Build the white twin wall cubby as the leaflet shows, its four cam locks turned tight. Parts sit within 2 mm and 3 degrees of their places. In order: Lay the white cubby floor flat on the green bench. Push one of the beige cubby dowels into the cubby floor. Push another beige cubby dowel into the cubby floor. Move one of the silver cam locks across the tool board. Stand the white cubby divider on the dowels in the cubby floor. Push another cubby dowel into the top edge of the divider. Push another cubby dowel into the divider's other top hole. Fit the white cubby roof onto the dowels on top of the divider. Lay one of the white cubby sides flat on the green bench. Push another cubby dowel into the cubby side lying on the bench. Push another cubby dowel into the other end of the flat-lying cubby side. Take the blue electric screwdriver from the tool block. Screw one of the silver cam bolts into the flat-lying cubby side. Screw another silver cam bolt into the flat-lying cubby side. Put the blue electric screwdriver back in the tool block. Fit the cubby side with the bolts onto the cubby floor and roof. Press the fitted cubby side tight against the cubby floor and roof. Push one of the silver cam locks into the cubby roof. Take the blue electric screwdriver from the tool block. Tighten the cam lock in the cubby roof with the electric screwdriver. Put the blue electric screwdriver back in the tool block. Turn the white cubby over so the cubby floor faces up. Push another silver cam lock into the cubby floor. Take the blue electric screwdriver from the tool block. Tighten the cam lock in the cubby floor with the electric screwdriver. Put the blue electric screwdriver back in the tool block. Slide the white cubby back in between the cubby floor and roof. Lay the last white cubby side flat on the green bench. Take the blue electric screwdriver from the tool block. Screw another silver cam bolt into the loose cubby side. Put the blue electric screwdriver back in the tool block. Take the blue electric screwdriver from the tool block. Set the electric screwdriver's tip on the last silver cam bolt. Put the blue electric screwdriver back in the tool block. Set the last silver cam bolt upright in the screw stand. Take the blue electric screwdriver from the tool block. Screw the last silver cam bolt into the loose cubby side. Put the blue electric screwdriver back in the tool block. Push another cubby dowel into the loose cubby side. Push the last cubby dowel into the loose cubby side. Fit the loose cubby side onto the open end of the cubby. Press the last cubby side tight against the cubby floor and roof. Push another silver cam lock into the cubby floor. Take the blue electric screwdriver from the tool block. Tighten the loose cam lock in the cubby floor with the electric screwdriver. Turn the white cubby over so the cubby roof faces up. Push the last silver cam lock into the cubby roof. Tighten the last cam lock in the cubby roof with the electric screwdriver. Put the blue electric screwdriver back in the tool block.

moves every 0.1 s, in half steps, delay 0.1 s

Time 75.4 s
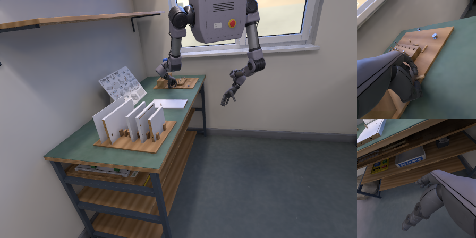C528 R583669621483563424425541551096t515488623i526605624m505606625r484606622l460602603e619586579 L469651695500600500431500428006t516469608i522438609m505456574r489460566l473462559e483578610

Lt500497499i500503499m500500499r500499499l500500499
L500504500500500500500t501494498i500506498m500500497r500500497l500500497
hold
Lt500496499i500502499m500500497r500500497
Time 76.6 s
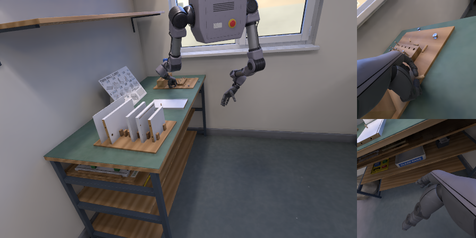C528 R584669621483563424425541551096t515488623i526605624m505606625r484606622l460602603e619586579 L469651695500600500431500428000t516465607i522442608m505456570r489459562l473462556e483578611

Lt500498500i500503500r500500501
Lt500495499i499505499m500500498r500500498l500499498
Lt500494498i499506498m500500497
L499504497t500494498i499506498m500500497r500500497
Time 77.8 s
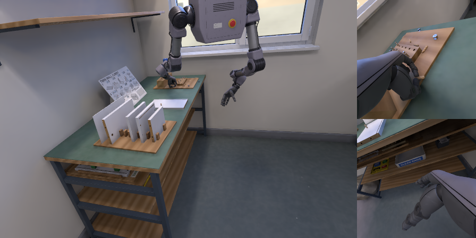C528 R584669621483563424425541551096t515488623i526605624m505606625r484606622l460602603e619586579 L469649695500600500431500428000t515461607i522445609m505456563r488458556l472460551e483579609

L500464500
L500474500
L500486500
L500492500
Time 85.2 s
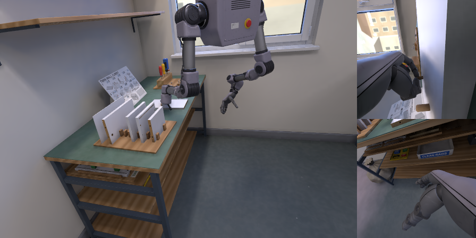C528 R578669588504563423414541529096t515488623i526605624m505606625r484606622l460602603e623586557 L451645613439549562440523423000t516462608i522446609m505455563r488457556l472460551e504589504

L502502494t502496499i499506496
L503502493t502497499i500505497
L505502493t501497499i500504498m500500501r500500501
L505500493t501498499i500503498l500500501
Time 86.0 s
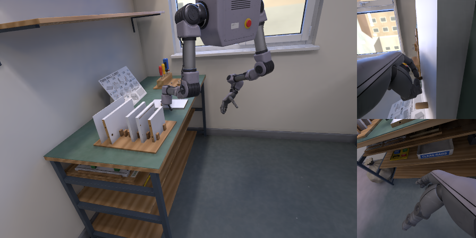C528 R578669588504563423414541529096t515488623i526605624m505606625r484606622l460602603e623586557 L452646611439549562440523423000t516463608i522446609m505456566r488458558l472461553e505588502

Lm500500502l500500502
Lt500498499i500501499m500500501r500500501l500500501
Lt500499500i500501500r500499500l500500499
Lt500501500i500499500m500500499r500499499l500500499
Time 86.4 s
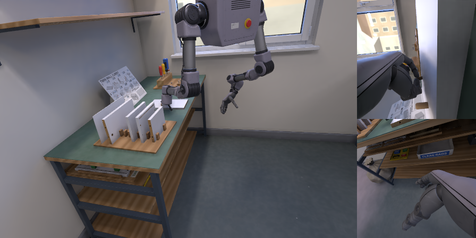C528 R578669588504563423414541529096t515488623i526605624m505606625r484606622l460602603e623586557 L453646611439549562440523423000t516463608i522445609m505456568r488459560l473461555e505588502

Lr500500499
Lt500502500i500499500
Lt500503500i500497500m500500501r500501502l500501501
Lt500506500i501493500m500500504r500501504l500501503
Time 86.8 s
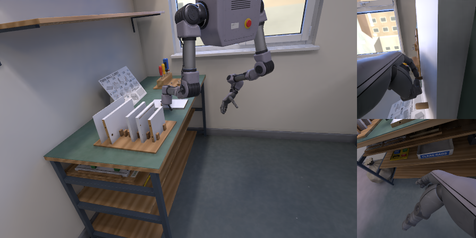C528 R578669588504563423414541529096t515488623i526605624m505606625r484606622l460602603e623586557 L453646611439549562440523423000t516464608i522444609m505456567r488459559l473461554e505588502

Lt500504500m500500506r500501505l500501504
Lm500500505r500501504l500501504
Li500499500m500500504r500500503
Lr500500502l500500502
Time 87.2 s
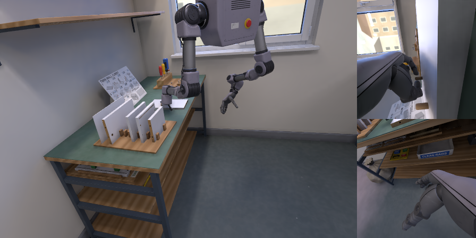C528 R578669588504563423414541529096t515488623i526605624m505606625r484606622l460602603e623586557 L453646611439549562440523423006t516469608i522438609m505456572r489460564l473462558e505588502

hold
Lr500500501
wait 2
L500482500
L498466499498500499500
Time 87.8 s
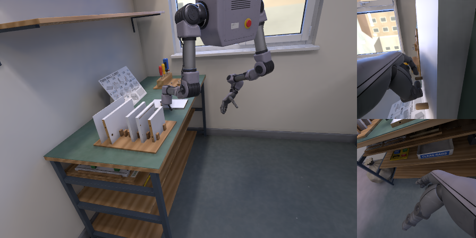C528 R578669588504563423414541529096t515488623i526605624m505606625r484606622l460602603e623586557 L452644611439549562440523423006t516469608i522438609m505457574r489460566l473462559e505588501

L493468495495502496500
L486478492492500492500
L480492490490498492500
L484504491492498492500
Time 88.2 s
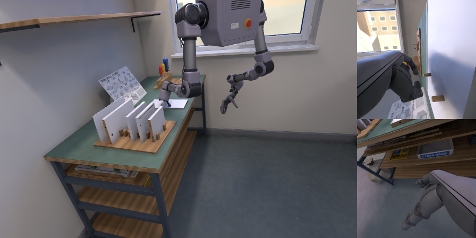C528 R578669588504563423414541529096t515488623i526605624m505606625r484606622l460602603e623586557 L450639610442555560441522422006t516469608i522438609m505457574r489460566l473462559e506588500

L489514495495500496500
L496518498
L501518498
L503516499
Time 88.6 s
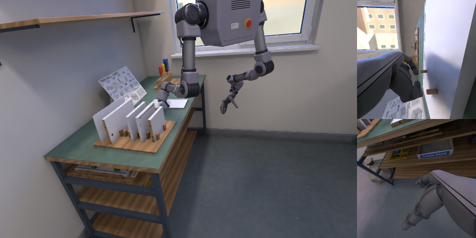C528 R578669588504563423414541529096t515488623i526605624m505606625r484606622l460602603e623586557 L449643609443557559441521422006t516469608i522438609m505457574r489460566l473462559e504588501

L501514498
L502518496i500500501
L502524494
L503528493i500499503
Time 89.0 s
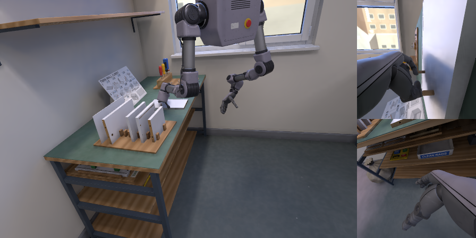C528 R578669588504563423414541529096t515488623i526605624m505606625r484606622l460602603e623586557 L449644609443557559442523422006t516469608i522439607m505457574r489460566l473462559e503588501

Li500499504
Li500498505
Li500498506
hold
L504524491i500497507
L502512494
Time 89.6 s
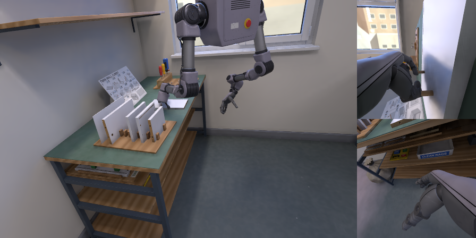C528 R578669588504563423414541529096t515488623i526605624m505606625r484606622l460602603e623586557 L449644609443557560442523422005t516469608i522439607m505457574r489460566l473462559e503588501

L500496496i500497507
L498478499i500497506
L498464504i500497503
L498464504i500501498
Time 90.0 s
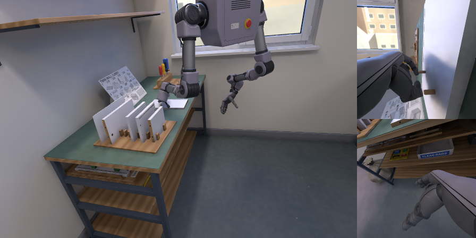C528 R578669588504563423414541529096t515488623i526605624m505606625r484606622l460602603e623586557 L449641609443558559442522422007t516469608i522436614m505457574r489460566l473462559e504588500

L500480500i500502496
L500492500i500502496
hold
hold
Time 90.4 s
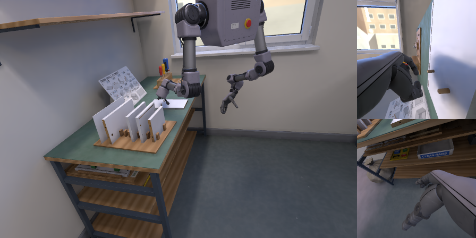C528 R578669588504563423414541529096t515488623i526605624m505606625r484606622l460602603e623586557 L449637609443557559442521422006t516469608i522438610m505457574r489460566l473462559e505588499

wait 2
Rm500499500
Rm500485500r501492501l500499501
Rm500453485r503462496l504480506
Ri500499500m500444465r505437470l511449498
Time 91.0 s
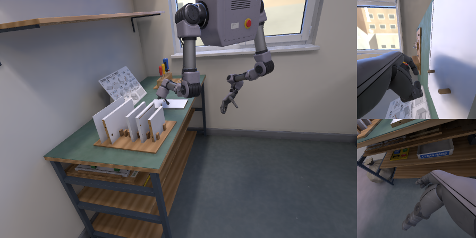C528 R578669588504563423414541529096t515488623i526605624m505598625r484602622l461601604e623586557 L449637609443557559442521422006t516469608i522438610m505457574r489460566l473462559e505588499

Rm500457453r504446450l512438471
Rm500481463r502471453l508458452
Rr500495472l503484461
hold
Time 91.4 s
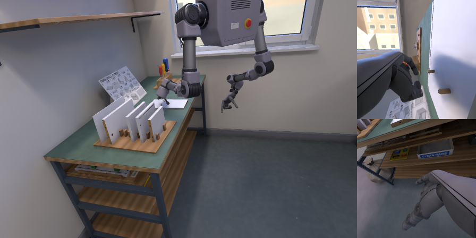C528 R578669588504563423414541529071t515488623i526604624m505544578r489539573l473536571e623586557 L449637609443557559441521422006t516469608i522438610m505457574r489460566l473462559e505588499

Rr500501495l500500495
R501484518507502499500t500503501i499492501l500501497 L500478500
R504456554516506498500t500507501i499489501 L500442500
R507436578523508497500t500510501i499487501 L502416501
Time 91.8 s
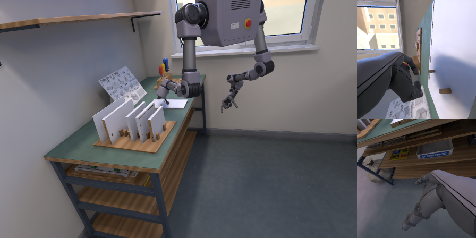C528 R578666591503566425414541532068t515489623i525600625m505543575r489540566l473537560e626586557 L449633609443557559441521422006t516469608i522438610m505457574r489460566l473462559e506588498

R508430586528508496500t500511500i499489496 L502408501
R507430583528508496500t500510498i499489491 L500408500
R507432583526508495500t500510493i499490487 L498408499
R506432585528510496500t500511489i499491488 L499406502
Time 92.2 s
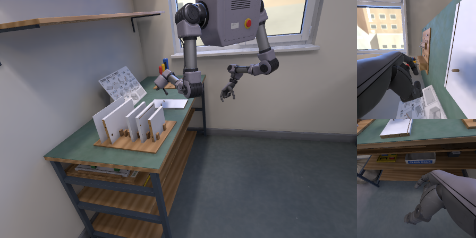C528 R579652610501579439418535545045t515503623i524583619m505543575r489540566l473537560e633584560 L449614609443557558441521422006t516469608i522438610m505457574r489460566l473462559e507587497

R506432585528510496500t500511486i499491492 L499408502
R507432583528508496500t500510490i499490497 L500428500
R506430585528508496500t500510494i499490499 L500464500
R506432585528508496500t500511498i500495500
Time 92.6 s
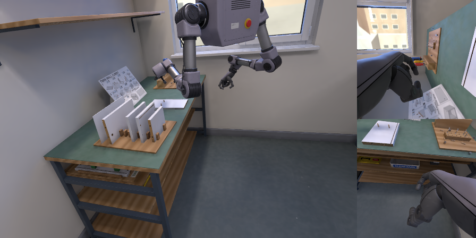C528 R580638629500590457422527556026t515516609i523571610m505543575r489540566l473537560e640582567 L449597609443557558441521422006t516469608i522438610m505457574r489460566l473462559e505587497

R507432583526508495500t500506500i500496500
R505434582526508495500
R505434582528508496500
R505432582528510496500t500501500
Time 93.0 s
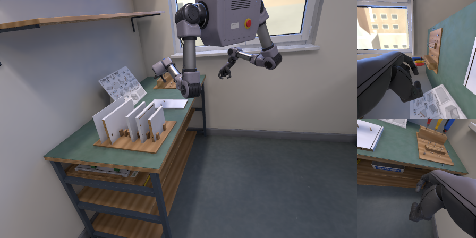C528 R582623647501597475426517565016t515524609i523566610m505543575r489540566l473537560e643581578 L449597609443557559441521422006t516469608i522438610m505457574r489460566l473462559e505587497

R506432585528510494500
R505434582528508494500t500502500
R505434582528508496500t500500499i500498499m500500499l500500499
R507434583528508496500t500504498i499495498m500500497r500500498l500500498
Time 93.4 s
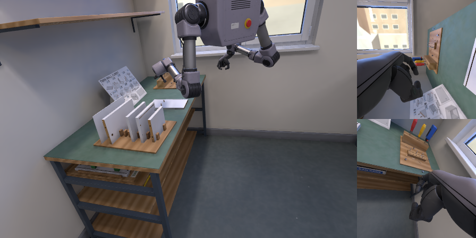C528 R583608666503600495431505573014t516526609i523566610m505543575r489540566l473537560e643579589 L449597609443557559441521422006t516469608i522438610m505457574r489460566l473462559e505587497

R507434583528508496500t500501500i500501500m500500499r500499500l500500499
R505436582528508496500i500502501m500500501l500500501
R504434584528510494500r500500501l500500501
R505434582528510494500
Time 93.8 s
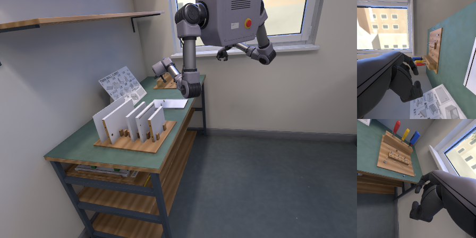C528 R584594685506599515436492576012t515527608i523566609m505543574r489539566l473537559e639578599 L449597609443557559442521422006t516469608i522438610m505457574r489460566l473462559e505587497

R503436581528508496500
R505436582528508496500
R506434585530510495500
R504450564523508497500
